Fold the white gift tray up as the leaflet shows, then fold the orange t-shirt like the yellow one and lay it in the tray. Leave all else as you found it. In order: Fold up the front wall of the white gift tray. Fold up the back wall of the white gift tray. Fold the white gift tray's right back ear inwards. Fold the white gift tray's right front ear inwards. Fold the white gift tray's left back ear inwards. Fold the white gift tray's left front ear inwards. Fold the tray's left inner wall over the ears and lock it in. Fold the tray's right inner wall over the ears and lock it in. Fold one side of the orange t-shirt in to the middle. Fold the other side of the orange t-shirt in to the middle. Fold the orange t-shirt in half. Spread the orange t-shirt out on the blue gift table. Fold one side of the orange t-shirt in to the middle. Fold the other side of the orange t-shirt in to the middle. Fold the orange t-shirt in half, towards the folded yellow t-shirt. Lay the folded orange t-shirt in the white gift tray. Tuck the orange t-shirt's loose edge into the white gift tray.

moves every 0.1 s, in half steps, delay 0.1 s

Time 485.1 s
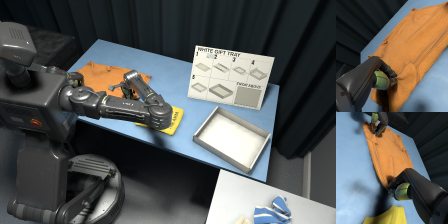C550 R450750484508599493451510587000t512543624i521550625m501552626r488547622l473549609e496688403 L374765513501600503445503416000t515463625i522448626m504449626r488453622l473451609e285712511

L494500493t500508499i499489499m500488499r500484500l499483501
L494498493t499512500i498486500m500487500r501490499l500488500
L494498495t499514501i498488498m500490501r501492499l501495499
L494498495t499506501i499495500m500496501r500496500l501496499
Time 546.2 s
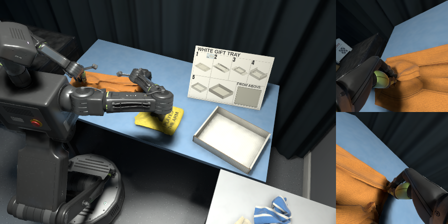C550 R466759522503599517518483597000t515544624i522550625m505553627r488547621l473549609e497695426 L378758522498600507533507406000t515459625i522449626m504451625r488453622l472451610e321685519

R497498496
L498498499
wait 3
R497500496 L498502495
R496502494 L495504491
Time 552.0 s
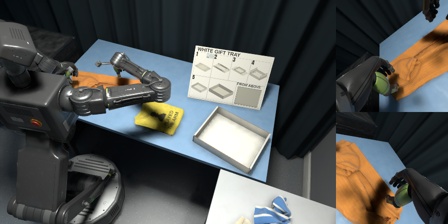C550 R432739521498600508480492598033t515523624i521572625m504571625r487572621l472573609e495691440 L369742511502600506475506404034t515478624i521428625m504428625r488428622l472427609e298673517

R430494527500476500500 L482498500500528500500
R431496525500476500500e474496561 L482498500498528499500
R432496523498476499500e472492560 L482498500500528500500
R432496523500476500500 L483498499500528500500
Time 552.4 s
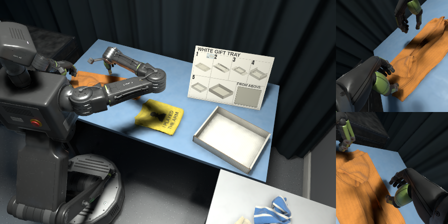C550 R417739528497600506462493592033t515523624i521572625m504571625r487572621l472573609e490691454 L366742511503600505454506411034t515478624i521428625m504428625r488428622l472427609e286672514

R434500522500478500500 L483500499500530500500
R434504522500478500500 L483502499500530500500
R433506521500478500500 L485504499500528500500
R433508521500478500500 L485506499499528502500
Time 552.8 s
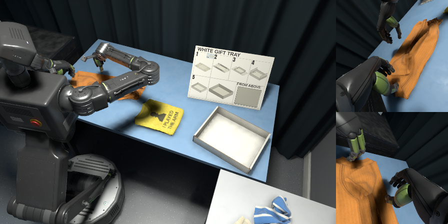C550 R402739533497600505447494584033t515523624i521572625m504571625r487572621l472573609e482691466 L363743511504600504435506424034t515478624i521428625m504428625r488428622l472427609e275672509

R435508520500478500500 L484508501499528502500
R436510519500478500500e457502544 L485510499498528499500
R436514519500478500500e453500544 L485510499500528500500
R438516519500478500500e449508542 L485512499499530502500
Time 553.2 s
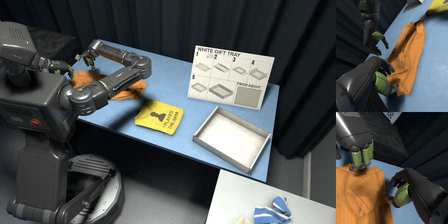C550 R388742538496600504433495574033t515523624i521572625m504571625r487572621l472573609e473692477 L359745511504600503420505440034t515478624i521428625m504428625r488428622l472427609e267672504

R438518519500480500500 L485514499499530502500e476502484
R439520518500480500500 L487516500500528500500e482510487
R438522515500480500500 L486518498499528502500e485502491
R440524514501480498500 L487516499499528502500e498490495
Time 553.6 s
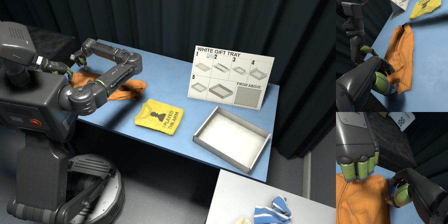C550 R374747542496600502422496562033t515523624i521572625m504571625r487572621l472573609e461694486 L356749512504600501409504459034t515478624i521428625m504428625r488428622l472427609e262673501

R446520512501482498500 L489516499500526500500
R461516508500488500500 L492512498500520500500
R476510504502492501500 L496506498500512500500
R491504500 L499502497502506501500
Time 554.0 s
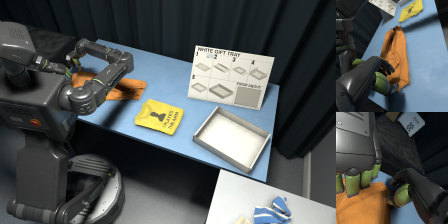C550 R363751545497600501415497553033t515523624i521572625m504571625r487572621l472574609e450698491 L354752512504600500403504475034t515478624i521428625m504428625r488428622l472426609e261670500

hold
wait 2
R501498498
hold
L504498497
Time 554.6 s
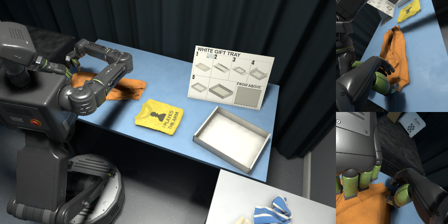C550 R363752545497600502415496552033t515523624i521572625m504571625r487572621l472573609e449698492 L353752512504600501403504476034t515478624i521428625m504428625r488428622l472427609e261670500

R504498497 L506498496
hold
R504498497
hold
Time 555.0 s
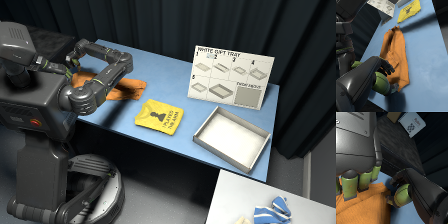C550 R363752545497600502415496552033t515523624i521572625m504571625r487572621l472573609e449699492 L354752512504600501403504476034t515478624i521428625m504428625r488428622l472426609e262670500

hold
R501504498498500499500 L504504497500502500500
R502512501 L504512495
R502522501497500496500 L507524494499504497500
R501530503496500494500 L511532494500506496500
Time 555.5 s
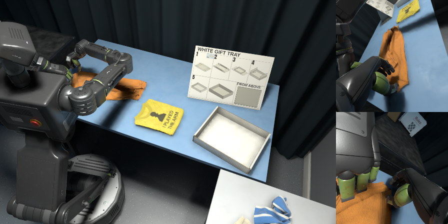C550 R363754545498600501415498552033t515523624i521572625m504571625r487572621l472573609e448699492 L355754511504600501403504477034t515478624i521428625m504428625r488428622l472426609e262671501

R501534503495500491500 L511536494502508496500
R501532503497500492500 L512536493502506496500
R502524501498500495500 L510528493502504496500
R503514499 L507516494
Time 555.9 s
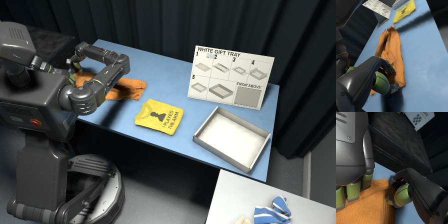C550 R363762546503600498415504552033t515523624i521572625m504571625r487572621l472573609e444702493 L357762511507600501402507482034t515478624i521428625m504428625r488428622l472426609e264678503

L504504497501502498500
R503500499500500500500
hold
hold
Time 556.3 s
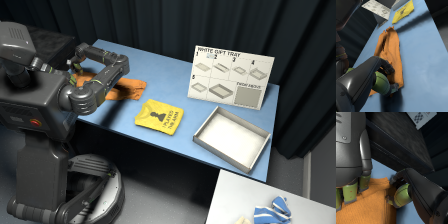C550 R363763546504600497415505552033t515523624i521572625m504571625r487572621l472573609e444703493 L357764510508600501402508484034t515478624i521428625m504428625r488428622l472426609e264680504

L501500498
R501500498
R502502496 L504502497
R502502496 L504504497
R501502498 L501504498
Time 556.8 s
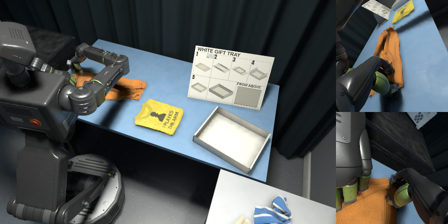C550 R363764546504600497415505552033t515523624i521572625m504571625r487572621l472573609e443703493 L358764510508600501402508484034t515478624i521428625m504428625r488428622l472426609e264681504

R501504498 L501504498
R502504496 L502504496
R502504496 L502504496
R503504499 L501504498
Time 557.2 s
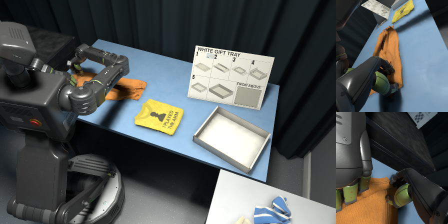C550 R363765546504600497415505552033t515523624i521572625m504571625r487572621l472573609e443704493 L358766511508600501402508483034t515478624i521428625m504428625r488428622l472426609e264682504

R503504499 L503504499
R502504496 L504506497
R502504496
Rt500499500 L501504498t501499501
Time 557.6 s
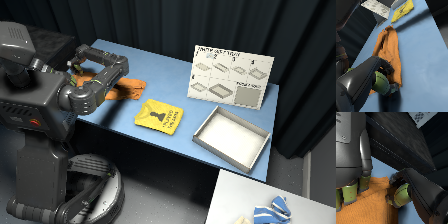C550 R364766546504600497415505552033t515523624i521571625m504571625r487572621l472573609e443705493 L358766510508600501402508483035t515478624i521428625m504429625r488428622l472426609e265683504

R501506498i501500500
Rt500499501
Rm500501501 L501504498
hold
hold
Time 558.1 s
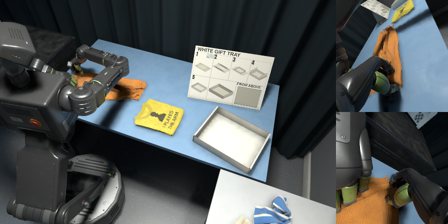C550 R363766547504600498415504552033t515522625i521571625m504570625r487572621l472574609e443705493 L358766510508600501402508483034t515478625i521428625m504429625r488428622l472426609e265682505

Rm500502501
Rt500506500i500496501m500496501r500496500l500495500 Lt501494500i500504500m500504500r500506500l500506500
R505504494i500496500m500495500 L503504499
R508506493t500507500i500495500m500495500r500496500l500495500 L505504498t500494500i500505500m500504500r500506500l500505500
R510504493t500507500i500494500m500494500r500496500l500495500 L507502499t500495500i500505500m500505500r500506500l500505500
R510504493t500506499m500495500r500496500l500495500 L507502499t500495500i500505500r500506500l500505500
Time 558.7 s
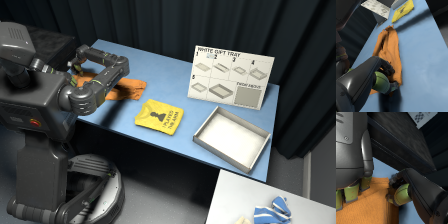C550 R364766546504600498415505552024t515527625i521567625m504566625r487568621l472569609e444705493 L358766511508600501402508483026t515473625i521432625m504432625r488434622l472432609e265683505

Rt500507499i500494500m500495500r500496500l500495500 L509502500t500495500i500505500m500505500r500506500l500505500
R507504494t500506500i500493500m500495500r500496500l500495500 L507502499t500495500i500505500m500505500r500506499l500505500
R508504493t500505500i500493500m500495500r500496500l500495500 L507504499t500494500i500505500m500505500r500506499l500505500
R508504493t501506500i500493500m500494500r500495500l500495500 L507504499t501494500i500505500m500505500r500506500l500505500
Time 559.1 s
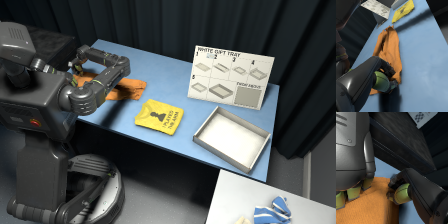C550 R365766546504600497415505552012t514533625i521560626m504560626r487563621l472562609e445705492 L360766511508600501402508484014t514468625i521438625m504438625r488442622l472438609e266683505

R510506493t501507499i500492499m500494499r500495500l500495500 L507504499t501494500i500505500m500505500l500505500
R510506493t501507499i500491498m500494499r500495500l500495500 L507504499t501493499i500506500m500505500r500505500l500505500
R510504493t501504499i499491498m500494499r500495500l500495500 L507504499t501492499i500506500m500505500r500506500l500505500
R510504493t501501500i499497499m500494500r500495500l500495500 L507504499t501497499i500507499m500505500l500505500
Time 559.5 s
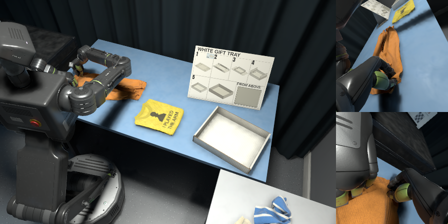C550 R366766545504600498415505552002t514537625i522555627m504554626r487557621l472556609e446705492 L361766511508600501402508484006t514464625i521444626m504443626r488448622l472445609e267684506

Ri499498499m500494500r500495500l500495500 Li500508499m500506500l500505500
Rt502510497i499493497m501497498r500493500l500496500 Li500508498m500506499
R504506497t503525491i499486495m501494496 L501504498m500506499
Rt505537482i498480491m501491494 Lt503480494i499509497m500504498
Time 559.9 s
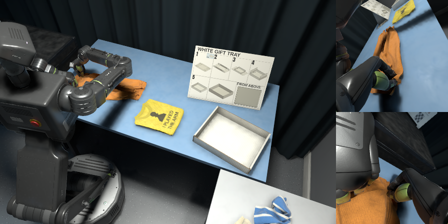C550 R367766544504600497415505552000t514536625i521550626m504550626r487551622l472550609e447705491 L362766511509600501402509484004t513467626i522449626m504448626r488453622l472451609e268684507

Rt506540479i497478489m501489494 Lt505466487i498515494m500507496
R502504496 Lt507456479i497521490m501510494
Lm501511494
Lt506457478
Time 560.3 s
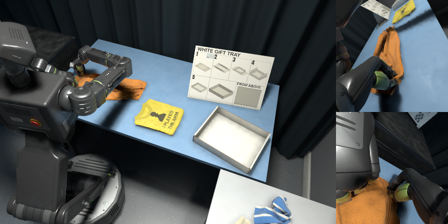C550 R367766544504600497415505552000t514538625i522551626m506551626r487548622l472549609e447705491 L362766511508600501402509484001t514465626i524450626m504448626r488453622l472451609e268684507

Li496522489m501512494
hold
L498504499
hold
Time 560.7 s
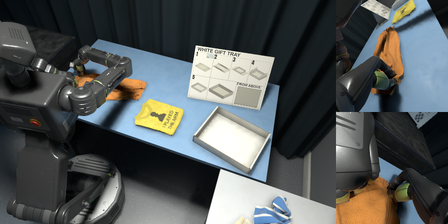C550 R367766544504600497415505552000t515538625i522551626m507551626r487548622l472549609e447705491 L362766511508600501402509484001t513464626i522449626m506448626r488453622l472451609e268684507

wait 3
R502504496
R504500495 L502500496
R506494496 L504494495
R511484496 L509482495
R513472495 L513472495
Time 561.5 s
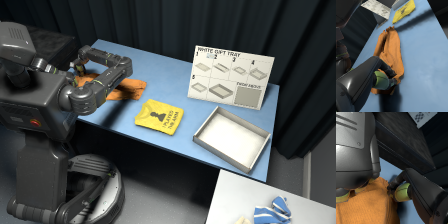C550 R368765544504600497415505552000t515538625i522551626m507551626r487548622l472549609e448704491 L362765511508600501402508483001t514464626i522449626m506448626r488453622l472451609e268683507

R515464496500500500500 L516466494
R515464496 L516466494
R515466496 L514466493499498502500
R512468497 L513468495
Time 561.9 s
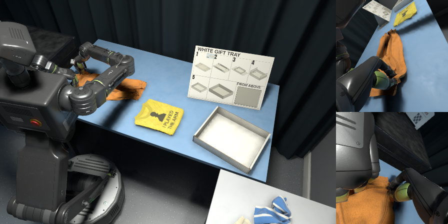C550 R370759544504600497415505552000t515538625i522551626m507551626r487548622l472549609e451701490 L365759510508600501402508484001t514464625i522449626m506448626r488453622l472451609e270679507

R510474498 L511476496
R506484496 L506484496
R504492497 L504492497
hold
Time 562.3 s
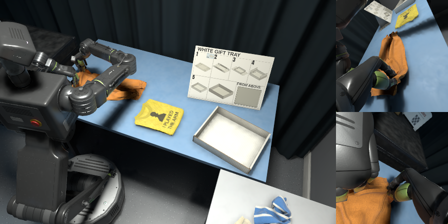C550 R373754543504600497415505552000t515538625i522551626m507551626r487548622l472549609e453699490 L367754510507600501402507483001t514464625i522449626m506448626r488453622l472451609e271676508

R501498498501500498500
hold
hold
hold
